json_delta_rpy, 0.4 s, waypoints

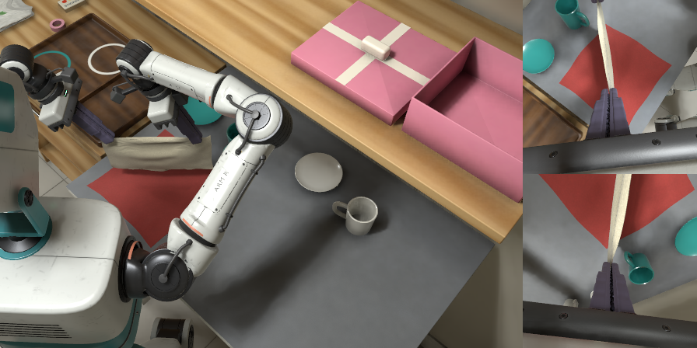R 428 -231 179, 2 -34 -94, 100 4 0, 2. L 420 -25 180, 1 -48 -88, -100 -4 0, 2. Camera -330 -429 1140, 57 3 -82, 5 -100 -1

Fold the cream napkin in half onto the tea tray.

{"right": {"position": {"x": 0.2, "y": 0.1, "z": -0.1}, "rotation": {"roll": 0.0, "pitch": 0.0, "yaw": 0.1}, "grip": 0.03}, "left": {"position": {"x": 0.2, "y": 0.1, "z": -0.1}, "rotation": {"roll": 0.0, "pitch": 0.0, "yaw": 0.1}}}
